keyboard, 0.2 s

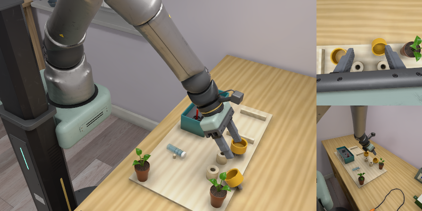R 209 598 615, 50 82 -27, -48 0 -88, 63. Camera 722, 0 60 80, 100 0 0

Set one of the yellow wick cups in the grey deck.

> d2 f10 s27 k2 l4
